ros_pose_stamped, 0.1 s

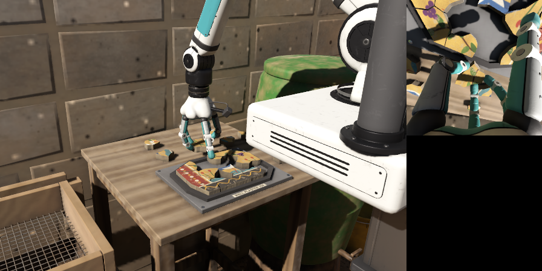R 538 62 66, 0 0 -100, 55 83 0, 40, tips 0 -28 147, 107 -34 135, 17 23 147, -17 23 147, -103 -33 137. Base. Camera -282 618 488, 76 -53 -37, -57 -82 1
pose: {position: {x: 0.5381, y: 0.0623, z: 0.0658}, orientation: {x: 0.288, y: 0.958, z: -0.002, w: 0.001}}
gripper: {position: 0.0405}
thumb: {thumb_x: 0.0000, thumb_y: -0.0280, thumb_z: 0.1472}
index: {index_x: 0.1070, index_y: -0.0344, index_z: 0.1346}
middle: {middle_x: 0.0169, middle_y: 0.0232, middle_z: 0.1471}
ring: {ring_x: -0.0165, ring_y: 0.0226, ring_z: 0.1469}
little: {little_x: -0.1026, little_y: -0.0332, little_z: 0.1374}
base: {forward: 0.0000, left: 0.0000, turn_left: 0.000}

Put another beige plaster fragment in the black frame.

pose: {position: {x: 0.5282, y: 0.0637, z: 0.0665}, orientation: {x: 0.082, y: 0.997, z: -0.002, w: 0.001}}
gripper: {position: 0.0253}
thumb: {thumb_x: 0.0000, thumb_y: -0.0244, thumb_z: 0.1455}
index: {index_x: 0.1067, index_y: -0.0342, index_z: 0.1349}
middle: {middle_x: 0.0153, middle_y: 0.0205, middle_z: 0.1454}
ring: {ring_x: -0.0145, ring_y: 0.0201, ring_z: 0.1454}
little: {little_x: -0.1025, little_y: -0.0333, little_z: 0.1375}
